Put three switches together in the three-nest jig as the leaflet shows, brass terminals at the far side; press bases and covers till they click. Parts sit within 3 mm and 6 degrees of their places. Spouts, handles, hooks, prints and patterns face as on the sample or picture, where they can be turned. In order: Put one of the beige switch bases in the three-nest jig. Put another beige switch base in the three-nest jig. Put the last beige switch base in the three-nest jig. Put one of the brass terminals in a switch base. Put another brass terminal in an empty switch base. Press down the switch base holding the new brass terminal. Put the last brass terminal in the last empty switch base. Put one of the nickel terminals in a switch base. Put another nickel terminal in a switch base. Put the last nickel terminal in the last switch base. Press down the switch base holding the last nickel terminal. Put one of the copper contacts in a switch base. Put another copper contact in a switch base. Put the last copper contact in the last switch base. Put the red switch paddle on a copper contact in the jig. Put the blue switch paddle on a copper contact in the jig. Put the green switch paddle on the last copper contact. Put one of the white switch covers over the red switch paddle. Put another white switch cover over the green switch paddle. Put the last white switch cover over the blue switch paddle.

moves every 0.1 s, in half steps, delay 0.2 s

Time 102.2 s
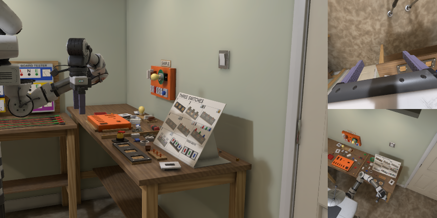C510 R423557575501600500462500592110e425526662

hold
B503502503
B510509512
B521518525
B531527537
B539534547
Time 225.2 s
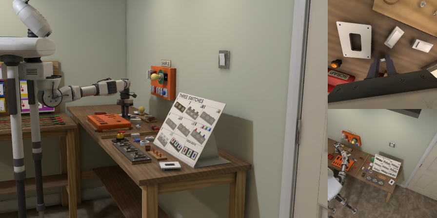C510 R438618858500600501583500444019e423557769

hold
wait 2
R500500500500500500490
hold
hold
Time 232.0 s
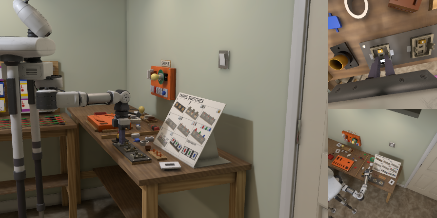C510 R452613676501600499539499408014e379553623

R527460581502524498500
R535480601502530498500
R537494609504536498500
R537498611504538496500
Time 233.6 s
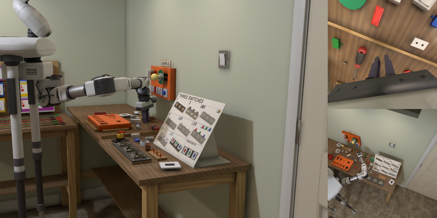C510 R481604759510599508440512421014e436544673

R535502607506532498500
R533502601506528498500
R527502585504522498500
R520502561502512498500
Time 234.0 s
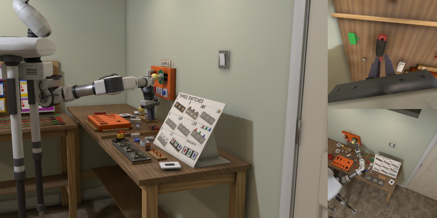C510 R489604783513599510422516439014e442545694

R513502534
R506502514
R502502504502500500500
hold
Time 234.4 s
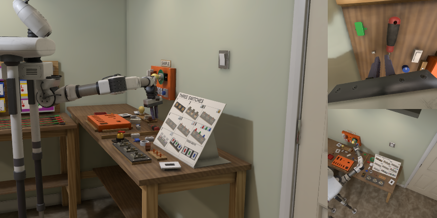C510 R492605790514599510420517442014e444546703

hold
hold
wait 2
R510510504500500500505
R522522509
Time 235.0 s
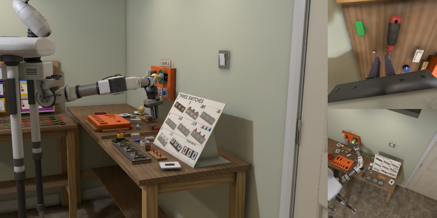C510 R492605790514599510420517442014e444546703

R536536515498498500500
R541544519498496500500
R536546515
R526540511
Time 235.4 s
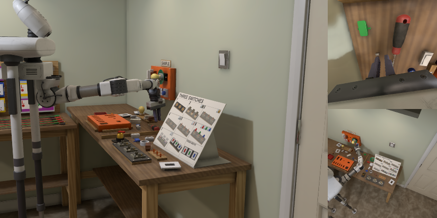C510 R498611792513599510421516441019e445550709

R512530506
R504522502
R500512500
hold
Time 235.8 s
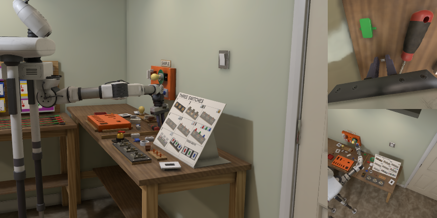C510 R501618794513599510421516441019e445555713

hold
hold
hold
R500500500500500500490
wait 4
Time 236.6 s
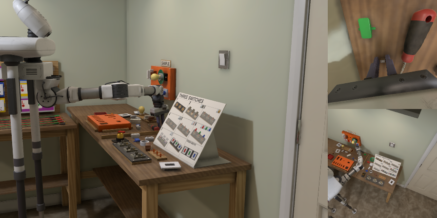C510 R501618794513599510421517441013e445555713

hold
R500490500
R500470498500498500497
R497448484500494500500
R491434460498488500500
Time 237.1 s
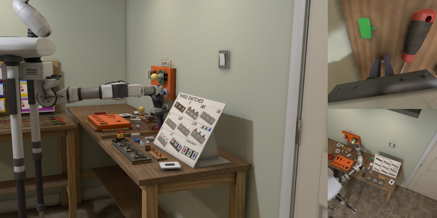C510 R501616794513599510421517440011e445554712

R484440431496482500500
R479462409496478500500
R475486397496476500500
R473496391494474502500
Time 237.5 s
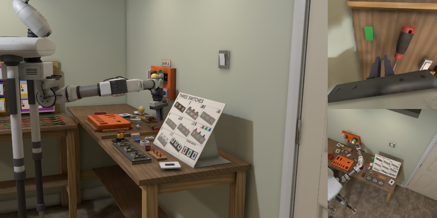C510 R499606784513599509427516433011e443547699

R471500391494472502500e475498399
R471500391494472502500e471502403
R471500391494470502500
R471500391494468502500
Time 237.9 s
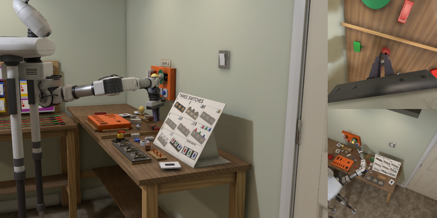C510 R493605762512599508441513420011e438546678

R471500391494468502500
R471500391494468502500
R471500391494466502500
R471500391494466502500
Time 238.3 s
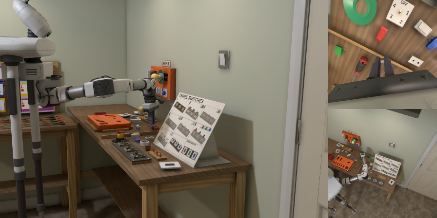C510 R486605737509599505463508407011e429545660

R473500391494466502500
R473500391494466504500
R471500391494466504500
R471500391496468504500
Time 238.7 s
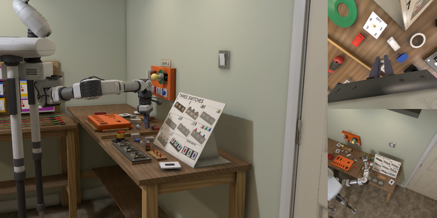C510 R480605717508600503483504401011e416545645

R471500391496468502500e432512444
R471500391496468502500
R471500391496470502500
R473498391496472504500
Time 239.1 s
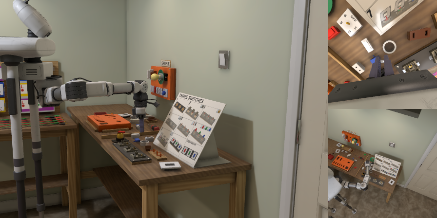C510 R473605692505600501509500400011e401547634

R473500391496472504500
R473500391496474502500
R473502395496476502500
R475506401496480502500
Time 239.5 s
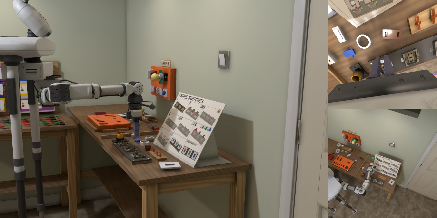C510 R468605673503600499527498404011e387548626

R479512417498486502500
R486516444500492502500
R493512470
R496506490498498500500
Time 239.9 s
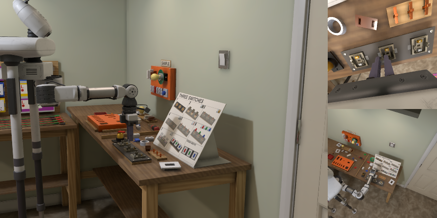C510 R463606654502600498538497408011e377549623

R498502498
hold
hold
hold
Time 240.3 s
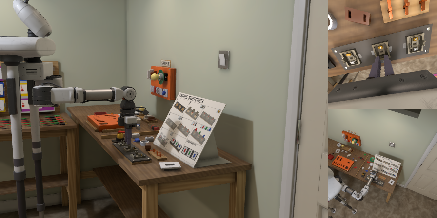C510 R462608652502600497540496408011e376550623

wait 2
R502516500
R502532500
R502534500
R500524500
R500518500
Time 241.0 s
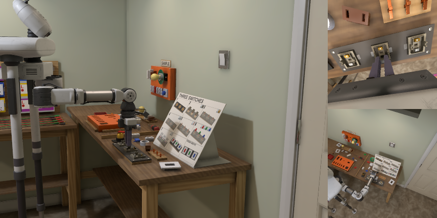C510 R462612652502600497540496408011e377552623

R500516500
hold
hold
hold
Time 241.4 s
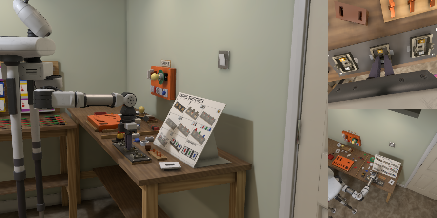C510 R462615652502600497540496408011e377553622

hold
hold
R500502500500500500503
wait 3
R500492500
R500474500
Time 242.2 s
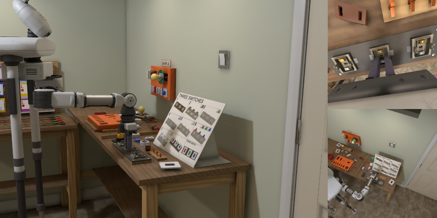C510 R462615652502600497540496408014e377553622

R514456494
R537444483502500500500
R563454470
R583476461
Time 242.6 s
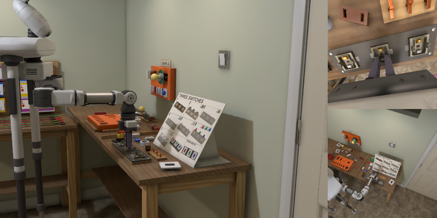C510 R465608650502600497540497408014e379550623

R593492457500500502500
R595500457502500502500
R593502459
R587504459
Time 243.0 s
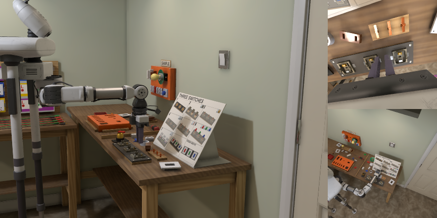C510 R481604643501600499540498408014e394550629

R573504466
R553506476
R530504485
hold
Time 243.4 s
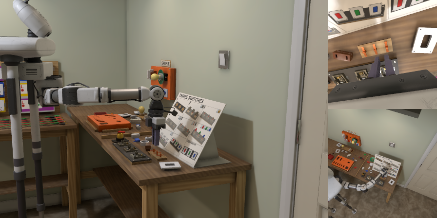C510 R497604635501600500539499408014e408551637

hold
hold
hold
hold
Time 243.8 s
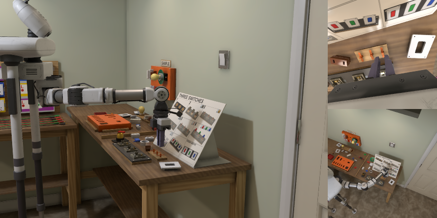C510 R500605634501600499540499408014e409551638

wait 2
R502516500
R502532500500502500500
R502542500
R500542500500502500500
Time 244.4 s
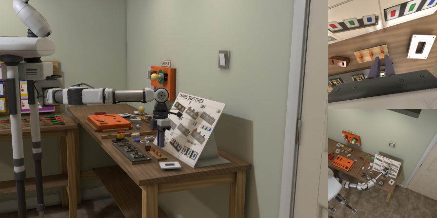C510 R500609634501600499539499408014e409553638

R500536500
R500526500
R500512500
hold
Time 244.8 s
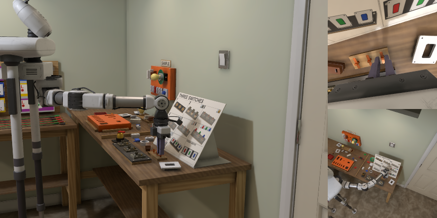C510 R500615633501600499538499408014e409556638

hold
hold
hold
R500500500500500500493
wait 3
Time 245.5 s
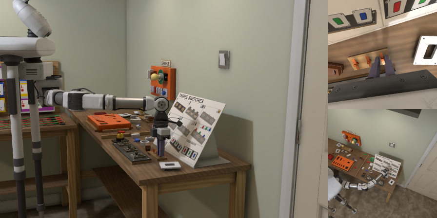C510 R500615634501600499538499408014e409557638

hold
hold
R500490500500500500497
R500476500
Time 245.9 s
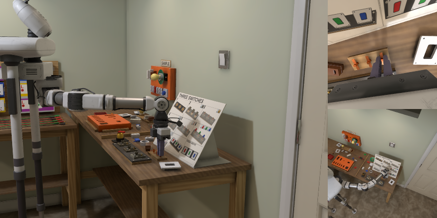C510 R500615634501600499538499408007e409557638

R490456498
R472442493
R446444486
R425464482500498500500e429484456
